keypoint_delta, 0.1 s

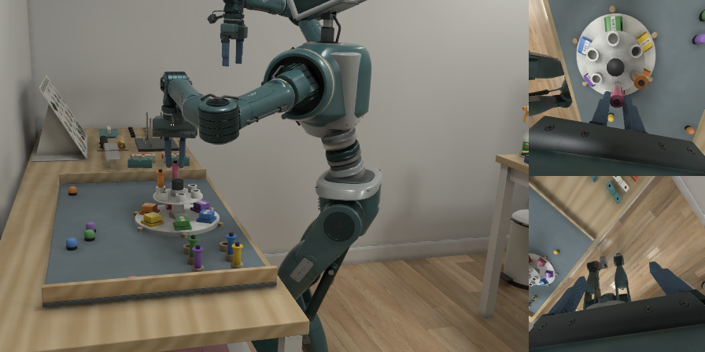R -99 168 1989, 0 100 0, 31 0 95, 110. L -219 400 1522, 0 100 0, -100 0 1, 22. Base. Camera 557, 1 27 96, 100 -4 0

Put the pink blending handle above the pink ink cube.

R500500500 L500505500509500500491500500 B500500500
